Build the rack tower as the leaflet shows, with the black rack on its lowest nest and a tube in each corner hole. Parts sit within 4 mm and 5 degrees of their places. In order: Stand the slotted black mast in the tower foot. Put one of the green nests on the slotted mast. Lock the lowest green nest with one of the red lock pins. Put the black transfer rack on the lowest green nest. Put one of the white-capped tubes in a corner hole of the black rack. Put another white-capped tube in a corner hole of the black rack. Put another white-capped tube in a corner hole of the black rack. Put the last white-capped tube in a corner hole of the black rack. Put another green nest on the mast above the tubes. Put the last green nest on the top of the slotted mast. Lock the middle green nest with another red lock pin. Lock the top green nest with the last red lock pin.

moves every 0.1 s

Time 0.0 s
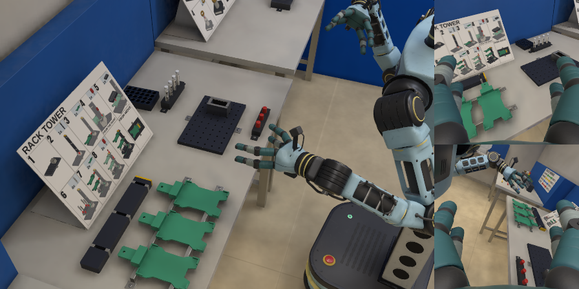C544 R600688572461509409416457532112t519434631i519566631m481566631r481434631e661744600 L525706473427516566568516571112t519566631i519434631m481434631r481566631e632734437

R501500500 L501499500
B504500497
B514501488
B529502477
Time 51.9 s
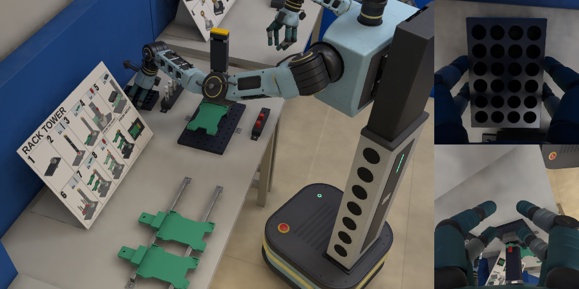C544 R556734631471593476564500423022t519481631i519519631m481520631r481480631e639718652 L430766596464593511529500596079t518547631i519452632m481451631r481547632e504712536

R501499499 L502472494500502500500
L503467488499505500500
L505466479499510499500e489498472
L507467470498514498500e490500464
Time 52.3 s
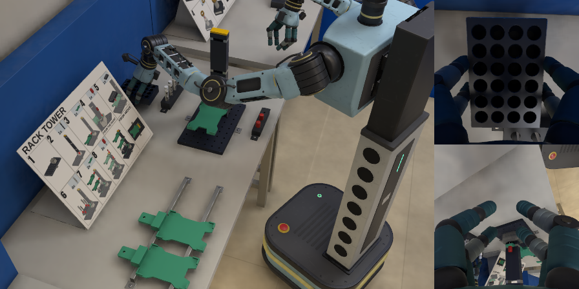C544 R556734631471593476564500423022t519481631i519519631m481520631r481480631e639718652 L430758594464593512532500595079t518547631i519452632m481451631r481547632e502712530

L511472462497518497500e491501457
L515477458497522496500
L520481458497524496500
L525485462497526496500
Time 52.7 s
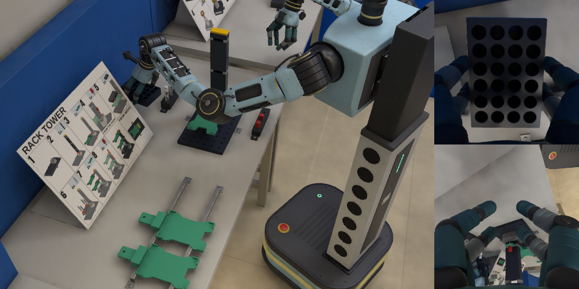C544 R556734631471593476564500423022t519481631i519519631m481520631r481480631e639718652 L434749581470594517553501585079t518547631i519452632m481452631r481547632e499713515

L529488466498526496500
L531490470498526496500
L534492473499526496500
L535492476499527497500
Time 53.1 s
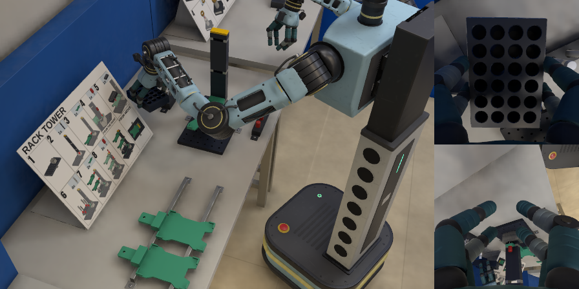C544 R556734631471593476564500423022t519481631i519519631m481520631r481480631e639718652 L442746572478595521572501569079t518547631i519452632m481452631r481547632e501713501

L537494478500527497500
L538494479500527498500
L539495480501526498500
L540496481502526498500
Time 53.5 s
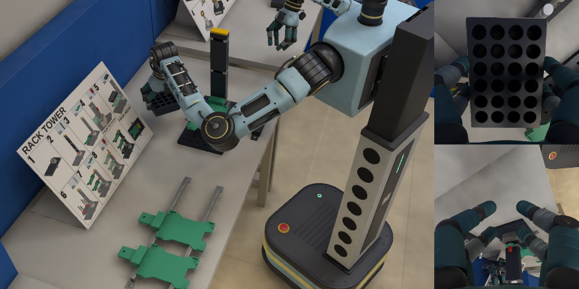C544 R556734631471593476564500423022t519481631i519519631m481520631r481480631e639718652 L453744565486595526589500545079t518547631i519452632m481452631r481547632e503712488

L541496483502526498500
L541497484503527499500e511484466
L542497484503527499500
L542497485504527499500
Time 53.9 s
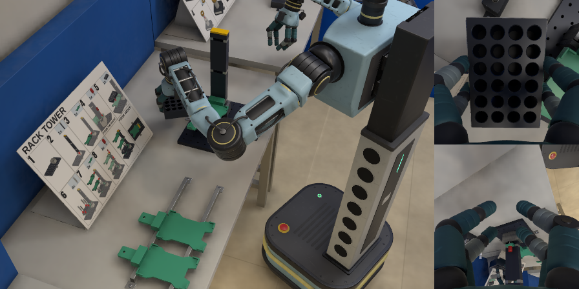C544 R556734631471593476564500423022t519481631i519519631m481520631r481480631e639718652 L468743559496595532599499514079t518547631i519452632m481452631r481547632e507707477

L542497485504526500500
L542498486505526500500
L541499487505524500500
L539501488505522500500
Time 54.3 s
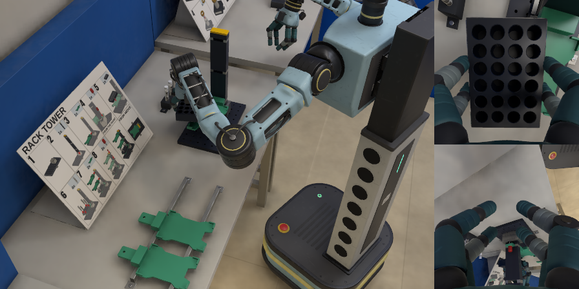C544 R556734631471593476564500423022t519481631i519519631m481520631r481480631e639718652 L481743555506593537599499486079t518547631i519452632m481452631r481547632e513706468

L534503490504519500500
L529505493503515500500
L522506496502510500500
L515506499
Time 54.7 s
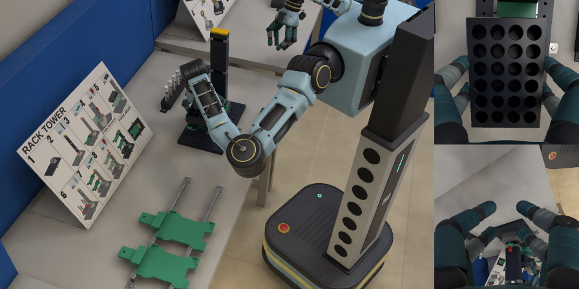C544 R556734631471593476564500423022t519481631i519519631m481520631r481480631e639718652 L490744553512591539595501469079t518547631i519452632m481452631r481547632e519711465

L509504500
L505502500
hold
hold
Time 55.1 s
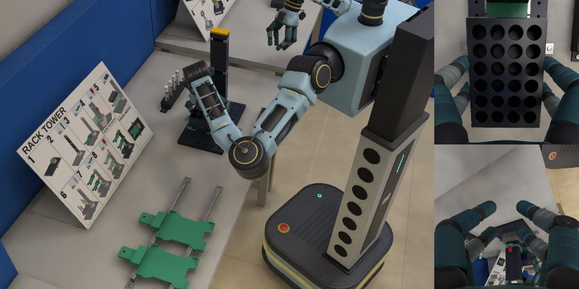C544 R556734631471593476564500423022t519481631i519519631m481520631r481480631e639718652 L493745553513591539594501467079t518547631i519452632m481452631r481547632e520712465

hold
L501502500500501500500
L501504500499501500500
L501507500
L500509500
